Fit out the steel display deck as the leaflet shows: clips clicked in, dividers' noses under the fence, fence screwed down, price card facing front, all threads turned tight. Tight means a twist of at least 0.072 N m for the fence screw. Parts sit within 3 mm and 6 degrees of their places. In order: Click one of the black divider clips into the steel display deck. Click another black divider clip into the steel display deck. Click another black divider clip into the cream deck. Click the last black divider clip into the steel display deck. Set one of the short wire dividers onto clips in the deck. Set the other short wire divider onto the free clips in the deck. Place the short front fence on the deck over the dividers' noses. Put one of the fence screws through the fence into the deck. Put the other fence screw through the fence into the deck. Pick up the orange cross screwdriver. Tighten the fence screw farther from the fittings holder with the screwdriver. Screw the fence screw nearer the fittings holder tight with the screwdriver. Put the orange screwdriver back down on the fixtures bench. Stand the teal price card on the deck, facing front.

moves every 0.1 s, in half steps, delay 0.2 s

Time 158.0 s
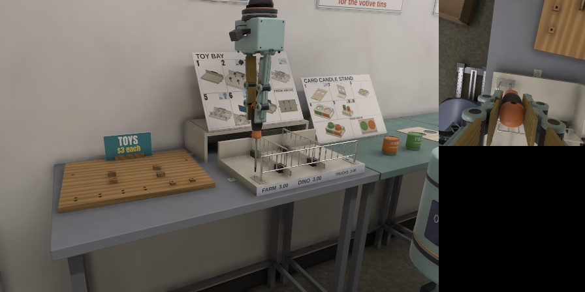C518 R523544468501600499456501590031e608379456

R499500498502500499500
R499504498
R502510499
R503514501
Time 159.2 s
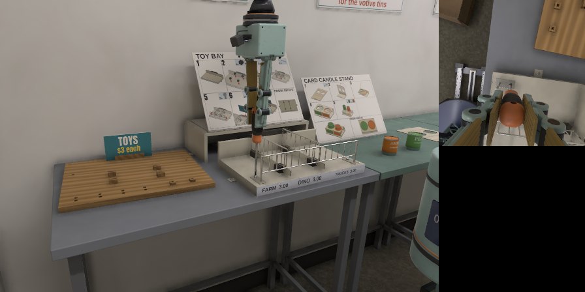C518 R523547468500600500456500590031e606380456

R502504503500584500500
R504504502500584500500
R504504502500586500500
R504504502500586500500
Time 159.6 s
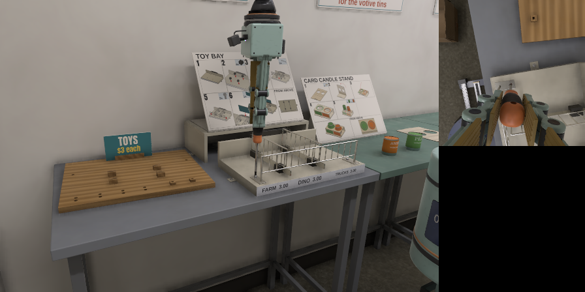C518 R524547468500600500493500600031e607379456

R504504502500584500500
R500504500501584497500
R503504498502586499500
R503504498502586499500
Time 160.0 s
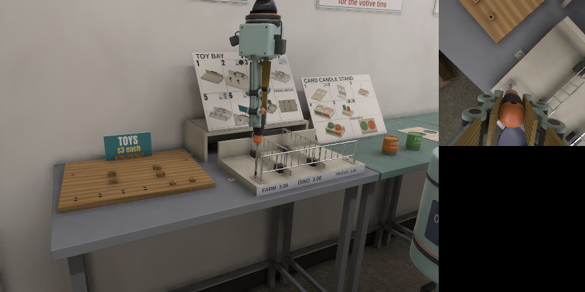C518 R524547469500600499558501581031e607379456

R504504499500586500500
R503504498500584500500
R503504498500584500500
R502504499499586498500
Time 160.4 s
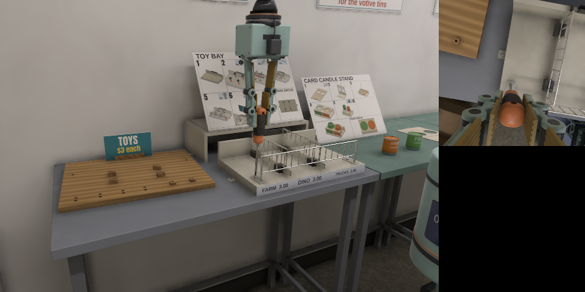C518 R525547468500600500592500540031e608379456

R502504499499586498500
R502504496500586500500
R503504498500586500500
R502504496500586500500
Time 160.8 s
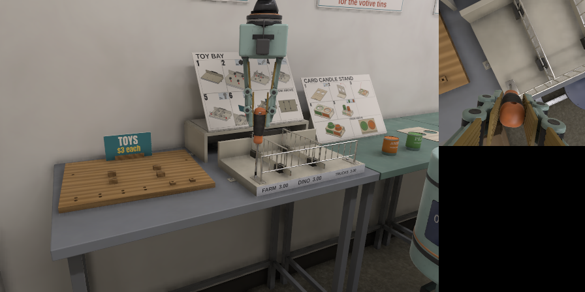C518 R525547468500600500596500472031e608379456

R499504498499584498500
R499504498499584498500
R501504497500586500500
R499504496500586500500
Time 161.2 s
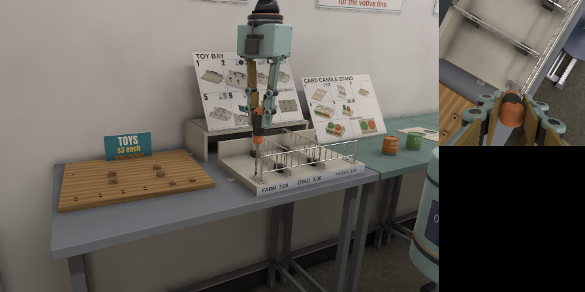C518 R525547467500600500563500422031e608379455

R497504495502582499500
R497504499499554498500
R499504503497522499500
hold
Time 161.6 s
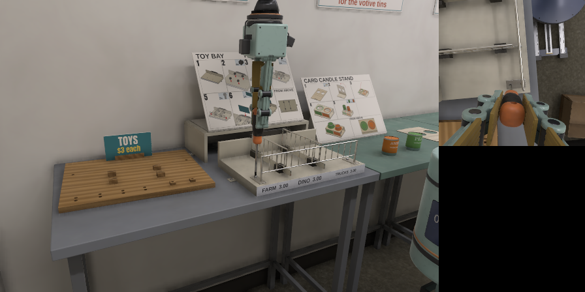C518 R525547466500600501515501401031e608379455

hold
R499496498
R500490500500494500500
R500490500500466500500
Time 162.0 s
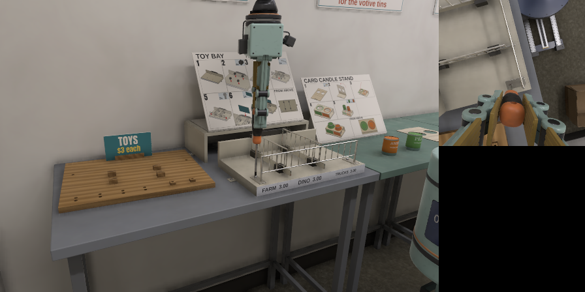C518 R525547466500600500505500400031e607379455

R501494502500436500500
R501498502500420500500
R501500502500418500500
R501500502500418500500
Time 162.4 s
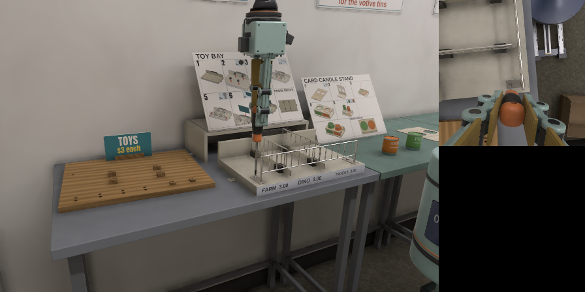C518 R525546467500600500536500407031e608379455

R502500503500418500500
R502498503500418500500
R499500503500416500500
R499500503500416500500
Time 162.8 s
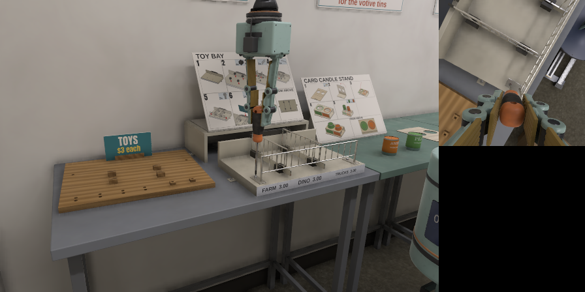C518 R526546467500600500582500443031e609378455

R499500503500418500500
R499498503500418500500
R498500504500416500500
R498500504500416500500
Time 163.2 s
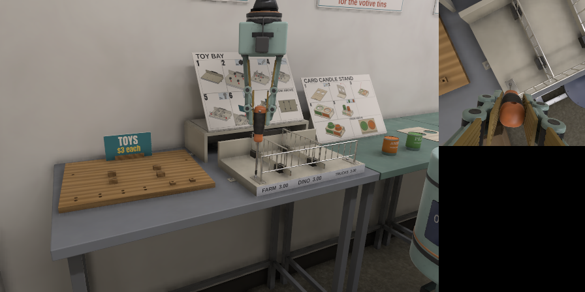C518 R525546468500600500600500500031e609378456

R497500502500416500500
R496498501500418500500
R496500501500416500500
R498500501500416500500
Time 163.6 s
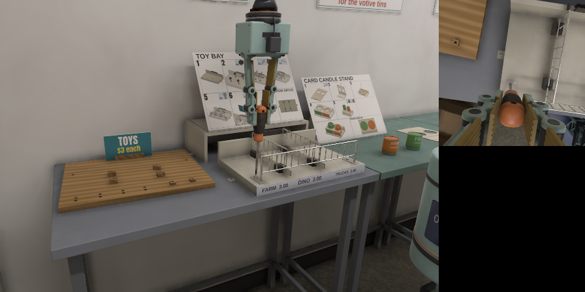C518 R525546468500600500582500558031e608379456

R497500499500416500500
R497500499500418500500
R497500499500418500500
R497500499500416500500
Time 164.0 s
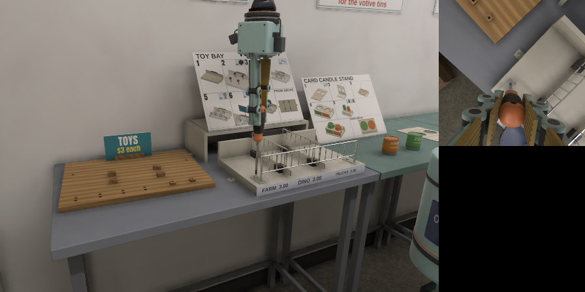C518 R524546468500600500534500594031e608379456

R496500498500416500500
R498500497500418500500
R498500497500418500500
R500498500498416501500
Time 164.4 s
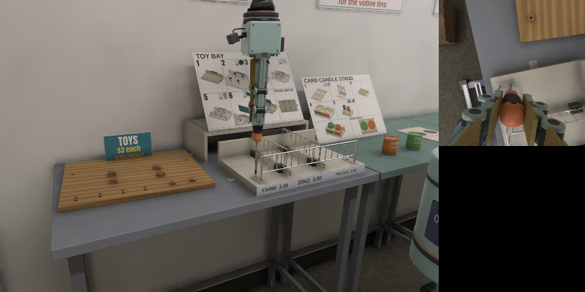C518 R523546468500600500474500597031e607379456

R499500496500416500500
R499500496500418500500
R502500496501416502500
R502500499500416500500
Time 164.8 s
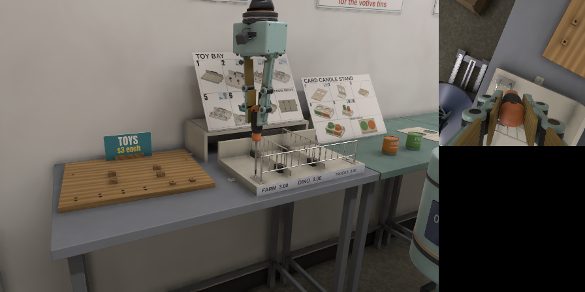C518 R523546468500600500429501570031e607379456

R502498499498416501500
R501500497500418500500
R503500498500436500500
R501500497500468500500
